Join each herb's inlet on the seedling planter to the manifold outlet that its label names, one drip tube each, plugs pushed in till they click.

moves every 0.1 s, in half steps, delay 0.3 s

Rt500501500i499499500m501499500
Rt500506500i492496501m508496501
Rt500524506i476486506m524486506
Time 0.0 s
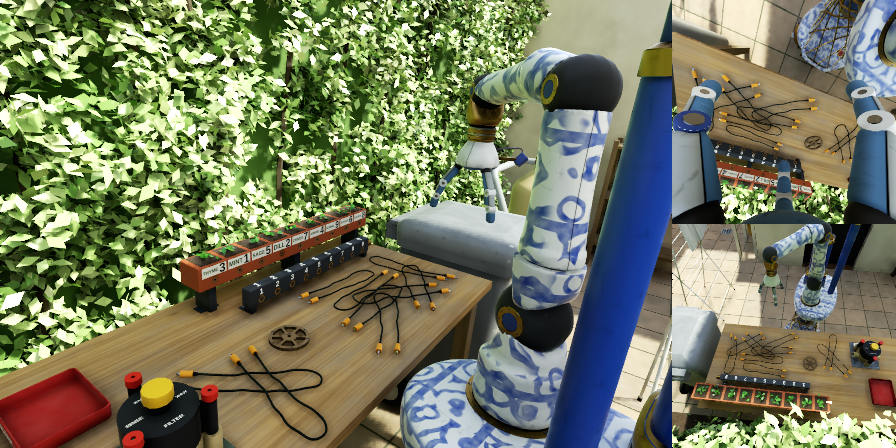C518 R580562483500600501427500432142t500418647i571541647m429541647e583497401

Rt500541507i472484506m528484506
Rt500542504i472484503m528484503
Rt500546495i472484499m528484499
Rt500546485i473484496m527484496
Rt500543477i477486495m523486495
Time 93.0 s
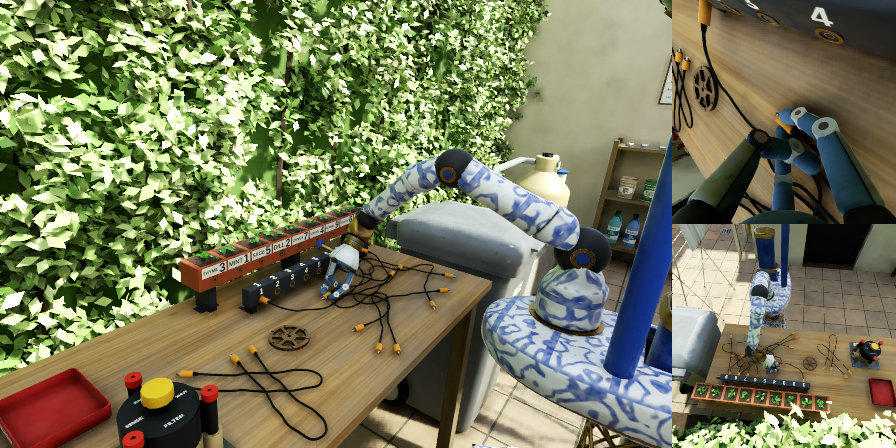C518 R500643525455579459559562553019t500529602i509498646m487506650e575545505

Ri511507499
Ri514507500m484509501
Ri506503501m488508502
Ri502501501m493507504
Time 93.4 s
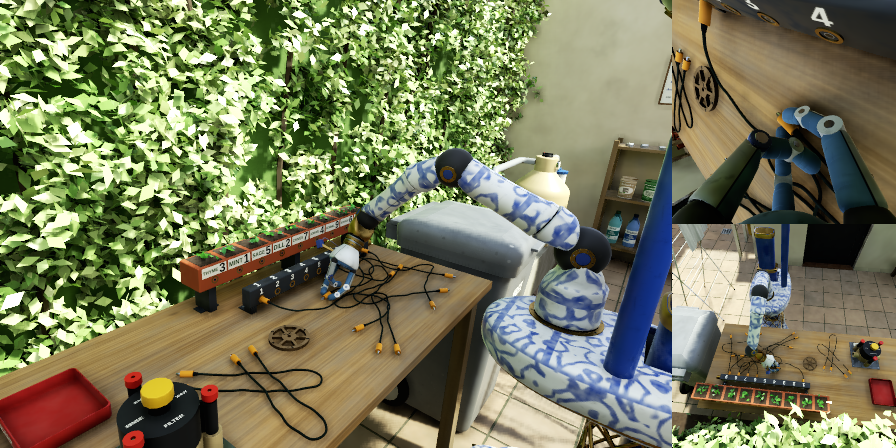C518 R500643525455579459559562553024t500529602i514502645m484508649e575545505

Ri498499501m506503503
Rm515500501
Rm516502501
Rm517502500
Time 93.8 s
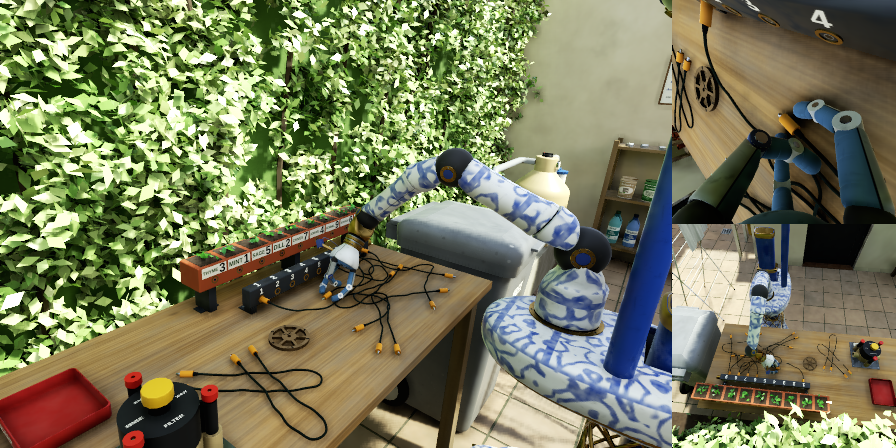C518 R500642525454579459559562553038t500529602i524507646m475510649e575545505

Rm513503499
Rm505504499
Rm493506499
R506496506500496500500i499499501m487503500
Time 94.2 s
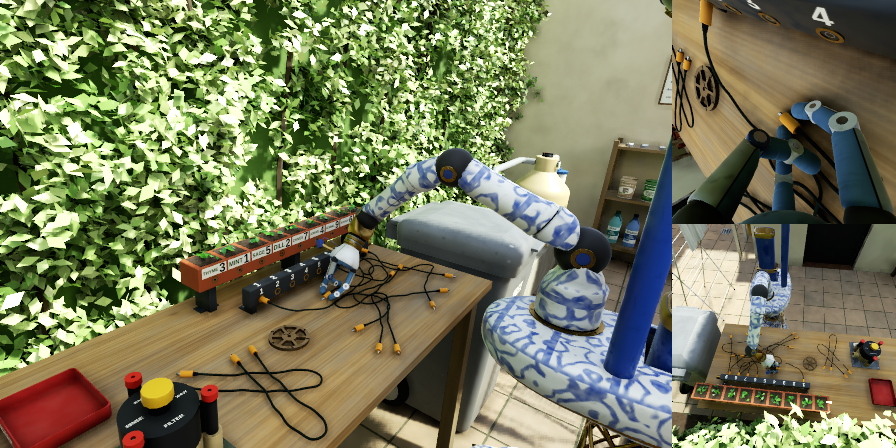C518 R500642525455579458559562553027t500529602i522506646m488507651e575545505

R518486519500488500500m484500499
R523480530500484500500i499500500m483500499
R522480529500486500500i499503500m494501499
R515486520500490500500i499505500m500503499
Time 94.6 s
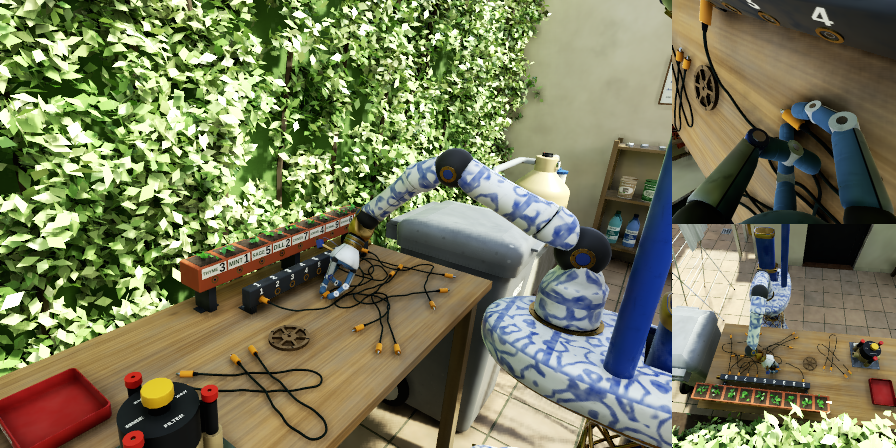C518 R500642526455579458558562553028t500529602i522506646m489510649e575545506

R509492508m504502499
Ri499503500
hold
Rm501500499
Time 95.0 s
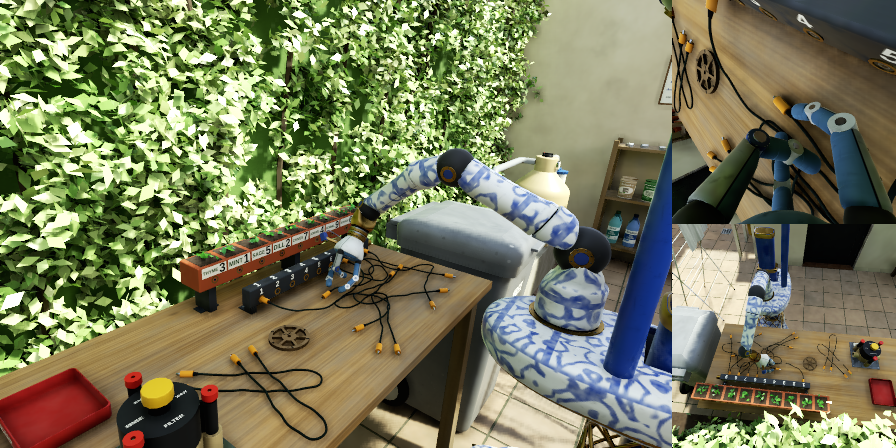C518 R505638531460579454552561559035t500529602i520508647m477510648e577546509

hold
R500500500
Ri494497500m506497500
hold
hold
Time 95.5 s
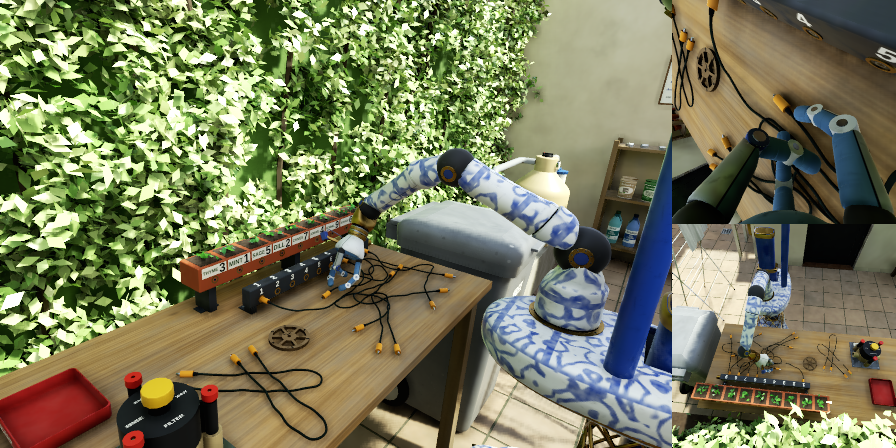C518 R505638531460579454552561559033t500529602i519511647m480511647e577545509

hold
hold
hold
hold
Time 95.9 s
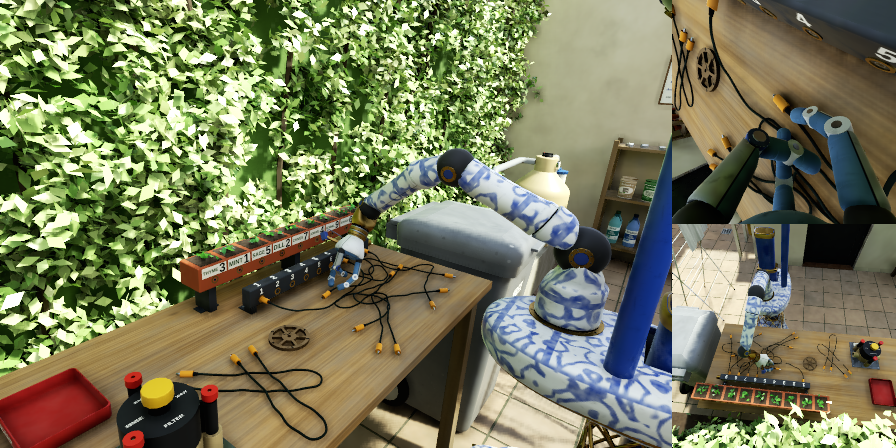C518 R505638531460579454552561559026t500529602i515508647m485508647e577546509

hold
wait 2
R491500496510498492500
R484502492519498482500
R481508489522500481500
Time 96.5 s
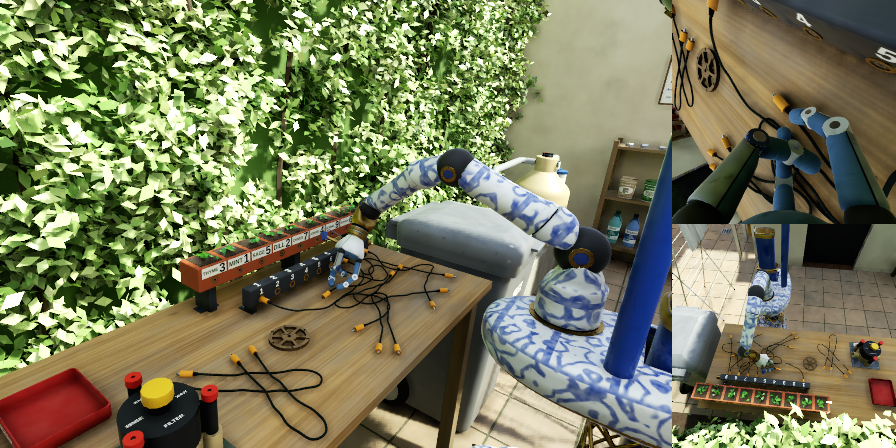C518 R505638531460579454552561559024t500529602i514508647m486508647e577546509

R484514492517500485500e473510461
R490518493510500492500
R494518494
R499512497
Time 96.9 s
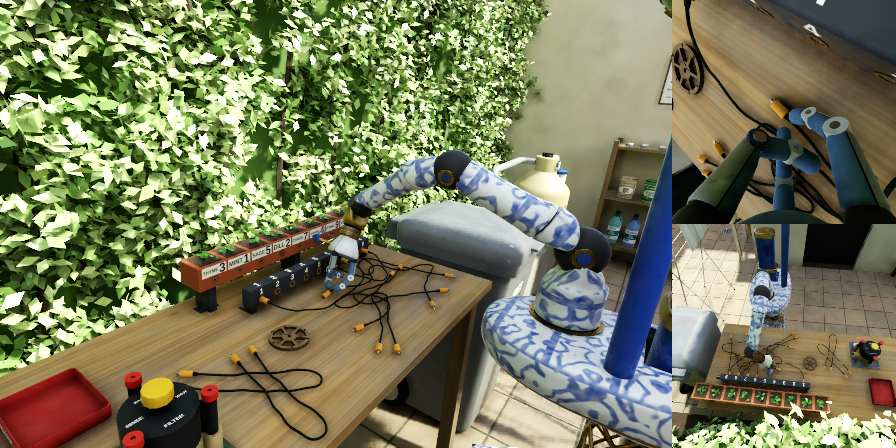C518 R502640530469588464558547567024t500529602i514508647m486508647e573546503

hold
hold
hold
R500494500
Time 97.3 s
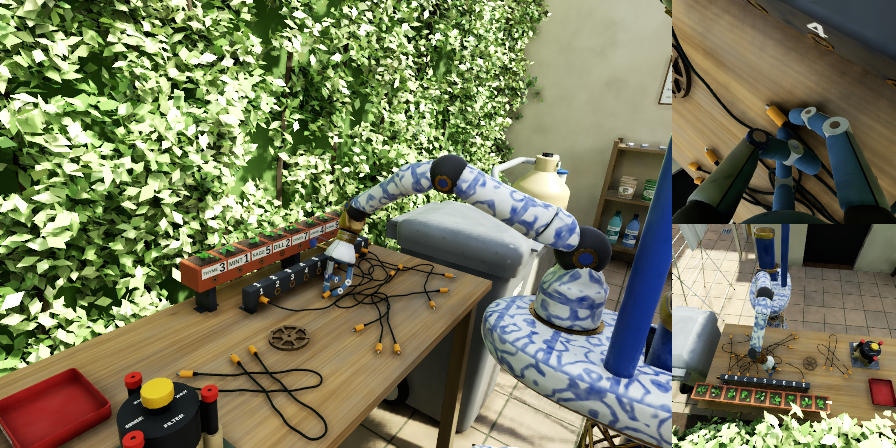C518 R501643529471590467558544568024t500529602i514508647m486508647e571548500

R500488500
hold
hold
hold
Ri492495498m509495498
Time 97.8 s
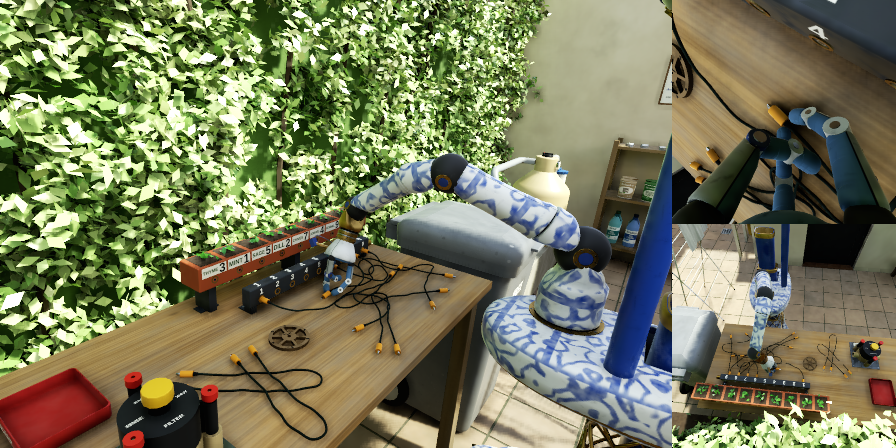C518 R501642529471590467558544568024t500529602i514508647m486508647e571547500

Ri480489486m521488486
Ri481489487
Ri483491486m517491486
Ri476493482m523492482
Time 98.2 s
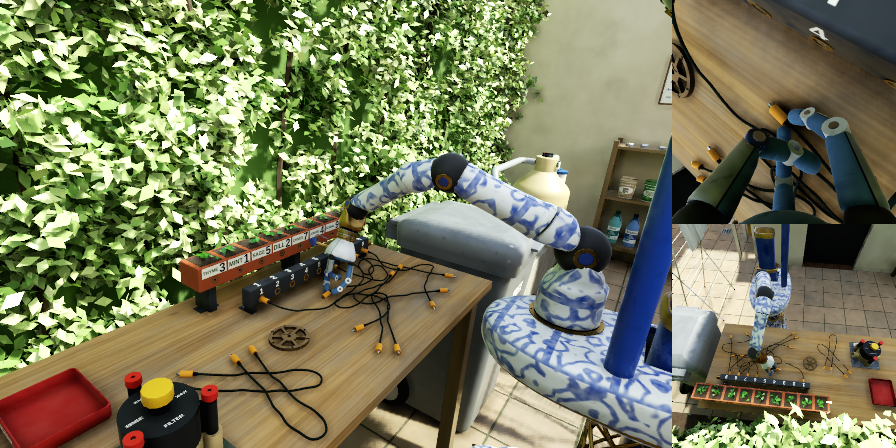C518 R501642529471590467558544568019t500529602i510506646m490506646e571547500

Ri475496482m523494483
Ri475497483m523495484
Rm524497484
hold
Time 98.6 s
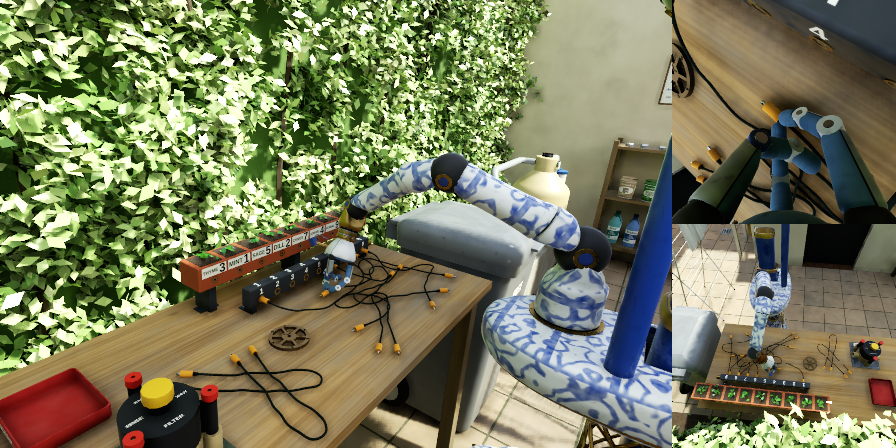C518 R501642529471590467558544568015t500529602i508497642m492497642e571547500

hold
R500494500
R500492500
R500494500
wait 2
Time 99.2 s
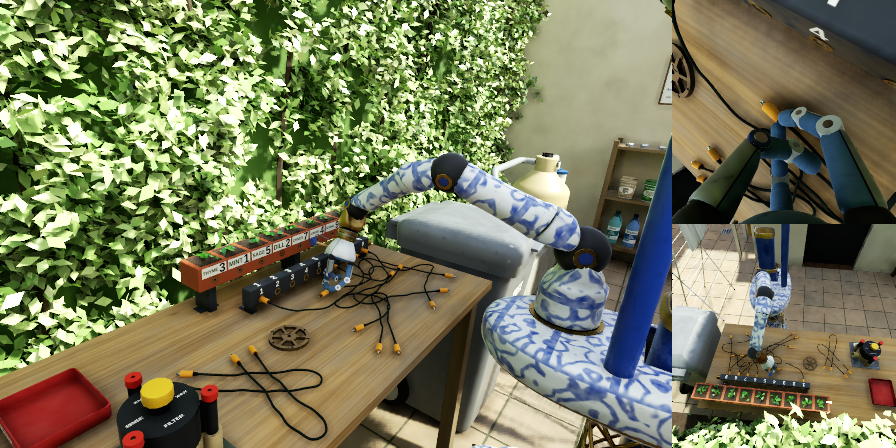C518 R501641529471590467558544568015t500529602i508497642m492497642e571547500

Ri496502498m504502498
Ri516509503m484509503
Ri514508502m486508502
Ri516508502m484507502
